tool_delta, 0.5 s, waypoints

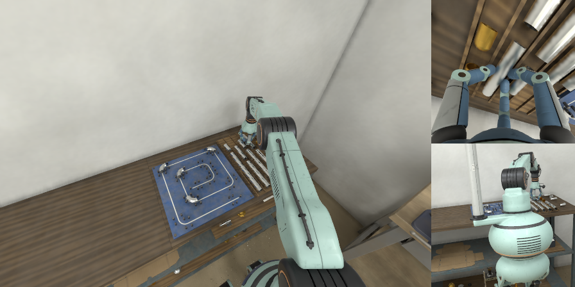R 188 703 719, 0 100 0, -89 0 -46, 22, tips 0 -24 146, 11 11 143, -13 11 143. Base. Camera 1529, 0 71 70, 100 0 0

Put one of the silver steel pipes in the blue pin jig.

R502507469500500500485t500512496i496493497m504493497
